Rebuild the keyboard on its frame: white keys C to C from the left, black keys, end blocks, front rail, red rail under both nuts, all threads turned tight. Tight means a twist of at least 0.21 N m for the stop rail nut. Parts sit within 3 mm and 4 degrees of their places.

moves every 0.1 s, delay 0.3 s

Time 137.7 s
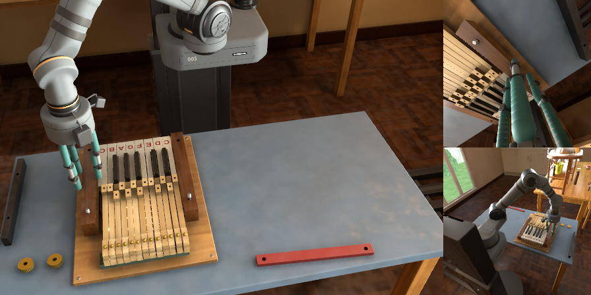C543 R419692435499600500402499481045e451578465

hold
hold
hold
hold
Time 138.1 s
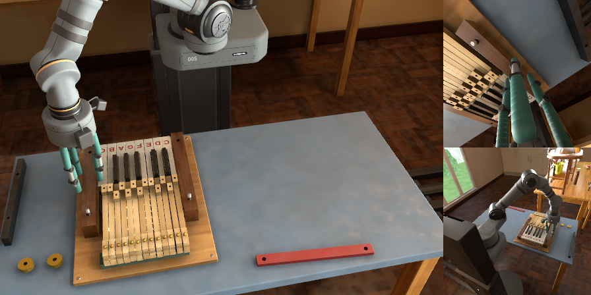C543 R419693435498600499402498481050e450579464

R500489500
R497479500
R483479499
R467485498500500499482
R456493497e472511500
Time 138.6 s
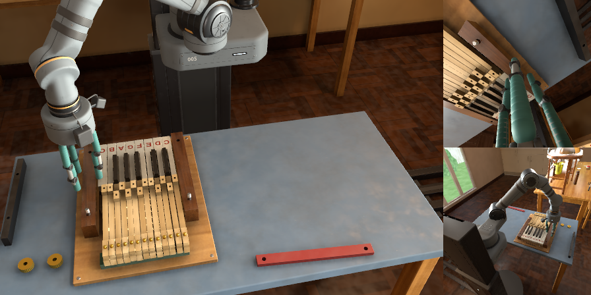C543 R419690435498600499402498481050e451578465

R452498497
R452500497499501500500
R452501497
R452503497
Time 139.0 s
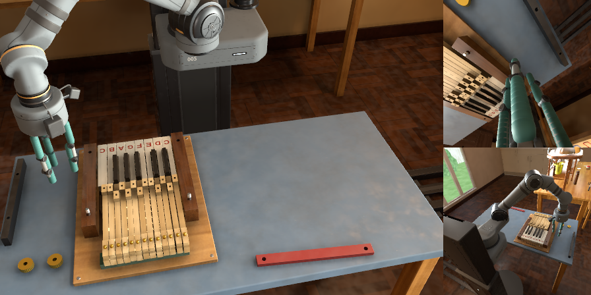C543 R404684434499600500402499481044e444578466

R454505497
R464513497500501501500
R475520498
R488520498
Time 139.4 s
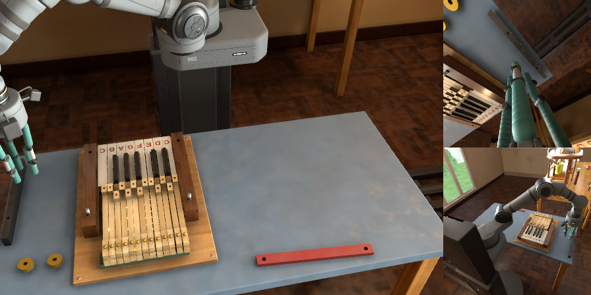C543 R383685433499600500402499481032e428586465

R496516499
R500509499
hold
R500500500499500500500
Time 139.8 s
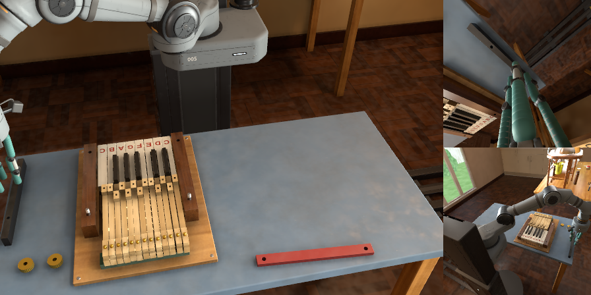C543 R374693432499600500402499482032e418595464

hold
hold
R500507500
R500513500
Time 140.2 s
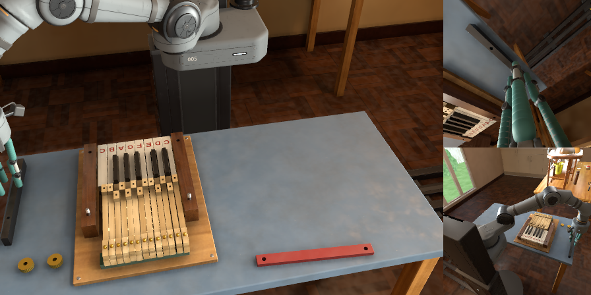C543 R374694432498600499402498482032e418596464

R499514501
R500511501
R500506500
hold
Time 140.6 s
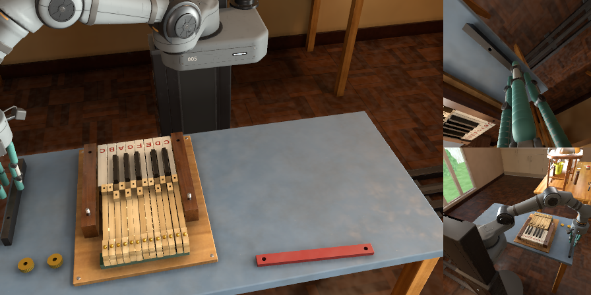C543 R374698432498600499402498482032e417598464

hold
R500500500500500500482
hold
hold
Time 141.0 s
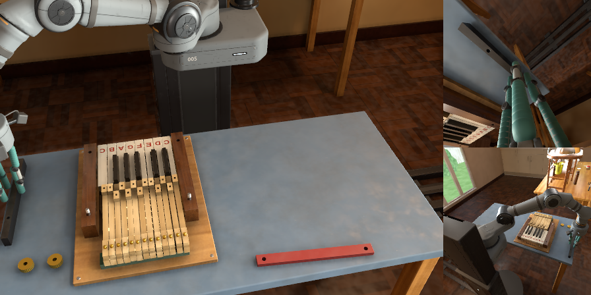C543 R374700432498600499402498482032e417599463

hold
hold
hold
hold
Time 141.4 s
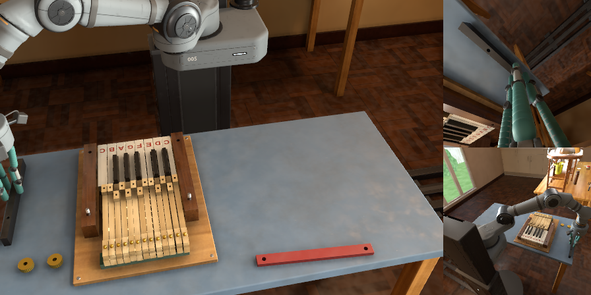C543 R374700432498600499402498482025e417599463

hold
R500488500
R500476500
R500466500
R500461500
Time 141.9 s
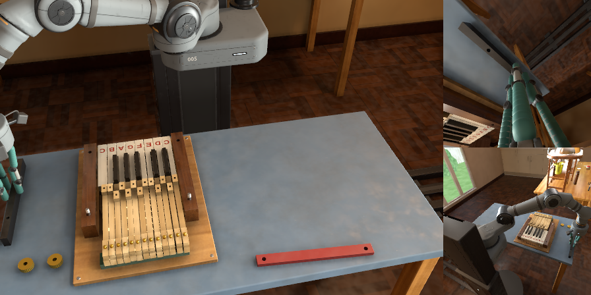C543 R374700432498600499402498482024e417599463

R500463500
R500470500
R500483500
hold
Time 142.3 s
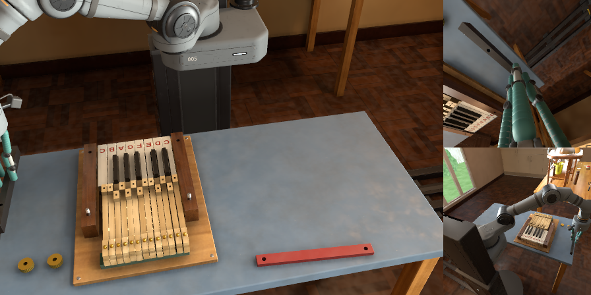C543 R374686432498600499402498482024e419592465

hold
hold
hold
B500504500
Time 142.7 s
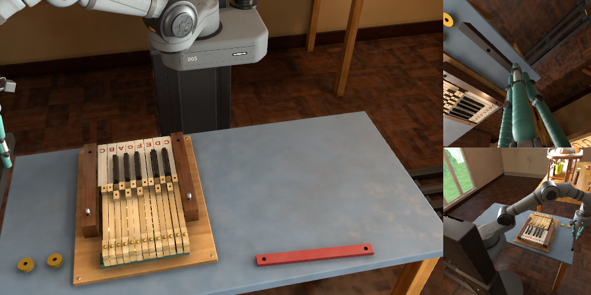C543 R374678432498600499402498482024e420588466

B500517500
B500533500
B500545500
B500548500
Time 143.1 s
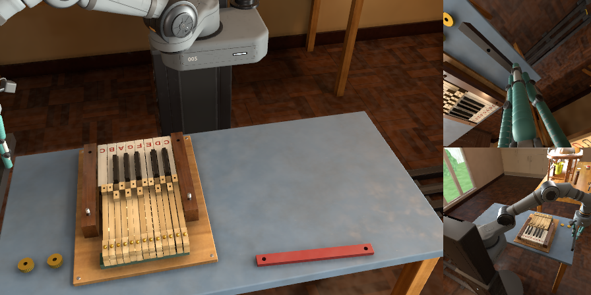C543 R375679432499600499402499482024e420588466

B500542500
B500529500
B500512500
hold
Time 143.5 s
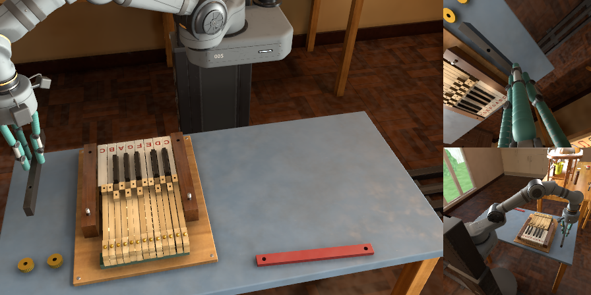C543 R394678436498600499402498482024e437588470

hold
hold
R501499500500500500500
R501499500
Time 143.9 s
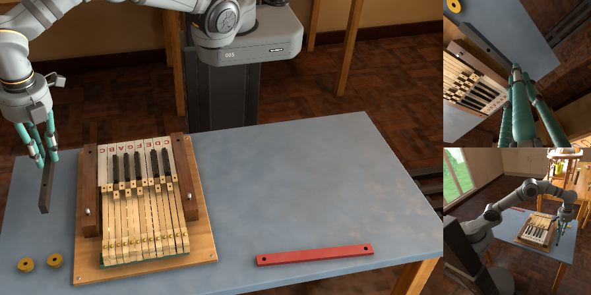C543 R398678437498600499402498482024e445588471

hold
hold
hold
R509500508500507500500
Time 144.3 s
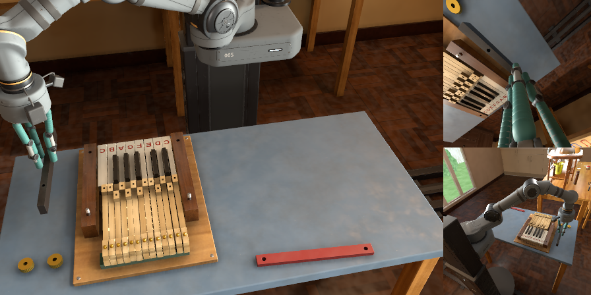C543 R398678436498600499402498482024e444588471

R518500516500513500500
R523499519500516500500
R522498518501518500500
R520499517501519499500
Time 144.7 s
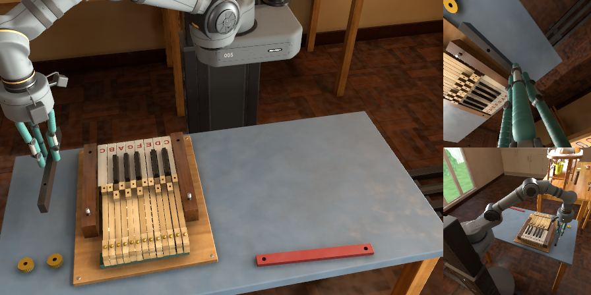C543 R401679439499600499401498489024e445587472

R519500517501519499500
R519500517500518499500
R518499516500518500500
R518499515501518500500
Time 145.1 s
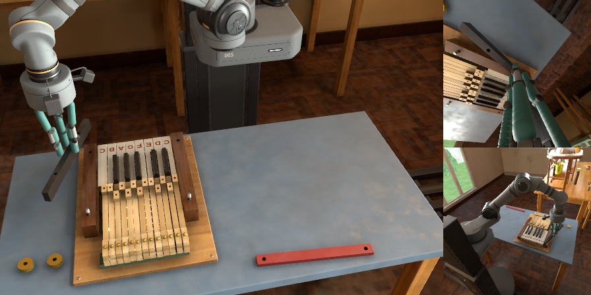C543 R410678447498600499401498517024e454580476

R518500515501519499500
R517500515500519499500
R516500515500518500500
R517499515501518500500
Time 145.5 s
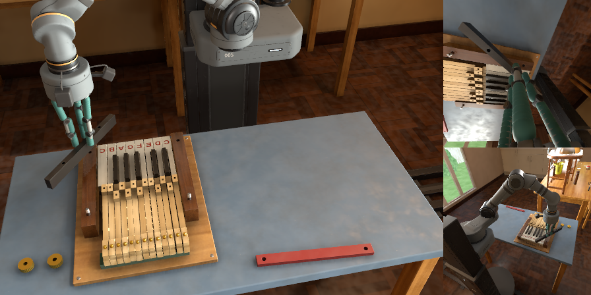C543 R418678454498600499410499544024e462575480

R518499515501518499500
R518500515500518499500
R518500516500519499500
R518499516501519500500
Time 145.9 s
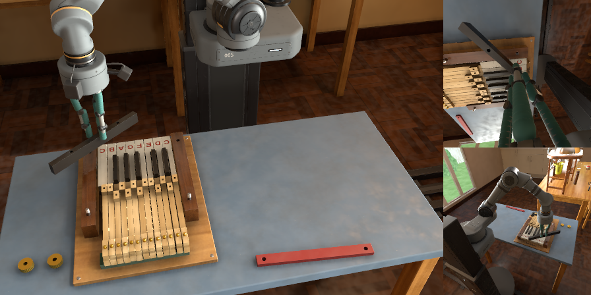C543 R426678460498600499426499567024e468572483

R519499516501518500500
R520500517500518499500
R520501517500518499500
R520506518501518500500
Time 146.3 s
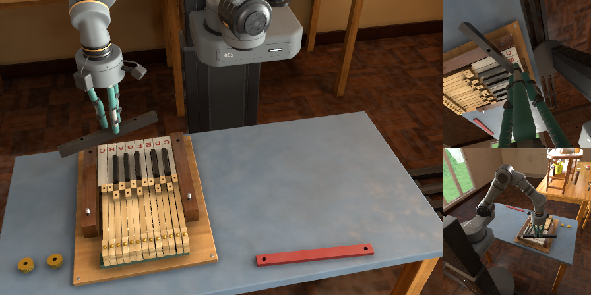C543 R434678467498600499448500586024e475569487

R520512517501517500500
R513516511500511499500
R506516505500505499500
R502511502
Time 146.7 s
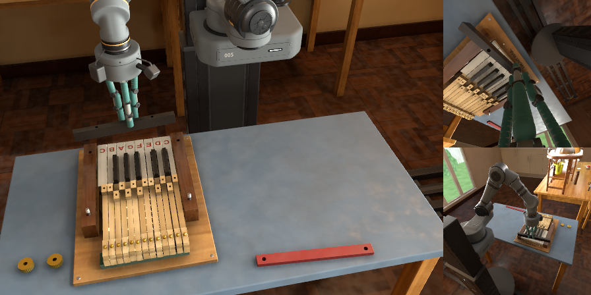C543 R442680475498600499474500596024e481566492

hold
hold
hold
hold
